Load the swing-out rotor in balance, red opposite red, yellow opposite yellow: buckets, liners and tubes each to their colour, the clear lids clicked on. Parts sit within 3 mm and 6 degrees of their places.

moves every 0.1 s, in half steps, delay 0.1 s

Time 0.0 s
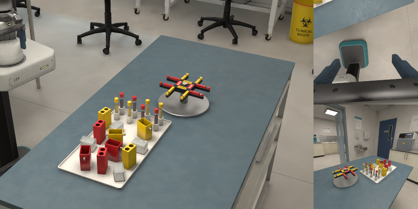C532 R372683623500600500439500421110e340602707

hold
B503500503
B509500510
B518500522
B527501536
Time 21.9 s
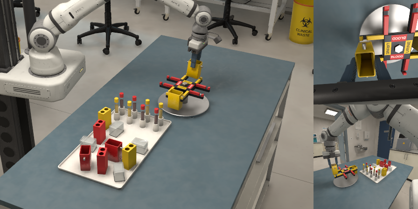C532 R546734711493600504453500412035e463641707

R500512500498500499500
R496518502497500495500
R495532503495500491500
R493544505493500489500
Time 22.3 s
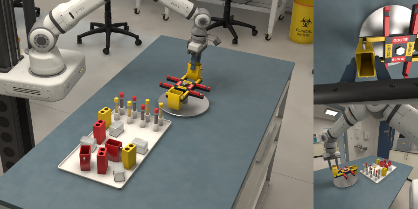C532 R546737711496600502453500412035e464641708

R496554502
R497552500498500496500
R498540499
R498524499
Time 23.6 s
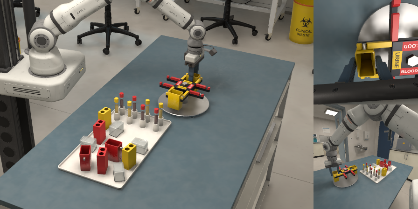C532 R545751712500600500453500412045e466644709

hold
hold
hold
hold
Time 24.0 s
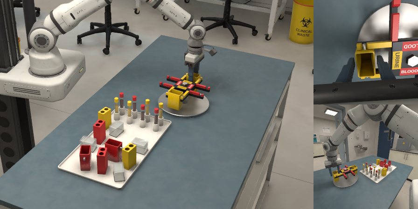C532 R545751712500600500453500412046e466644709

hold
hold
hold
hold
R499482502
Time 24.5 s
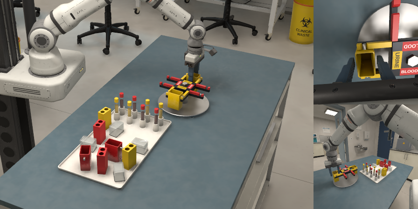C532 R545750712500600500453500412046e466644709

R500462500
R497436497
R492424488
R474436462
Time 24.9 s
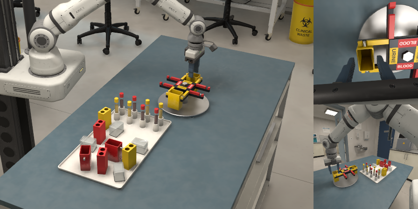C532 R545746712500600500453500412046e463641709

R454462432
R440482411502498501500
R438490404
R437496403499498502500
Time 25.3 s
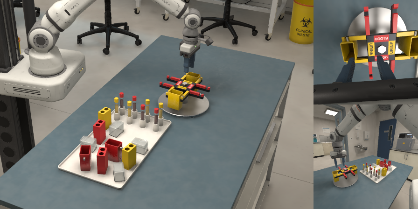C532 R538734702500600500453500412046e455631703

R435498402499498502500
R435500402
R435502402500498500500
R435504402
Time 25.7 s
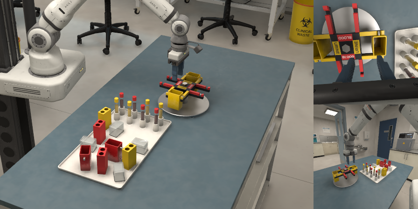C532 R525734682500600500455500411046e447625694

R434506403499498502500
R435506402499498502500
R437506403500498500500
R437506403
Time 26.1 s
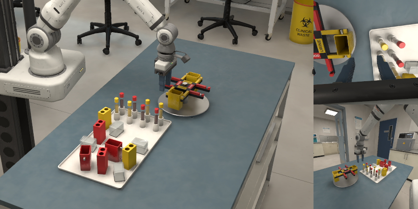C532 R510735659500600500456500410046e440621685

R434510403500498500500
R435510402
R435510402499498502500
R437512403
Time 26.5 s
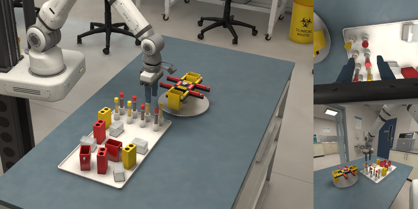C532 R498737641500600501457501410046e434620675

R435514405
R437514403498498499500
R435514402
R437516403499498502500
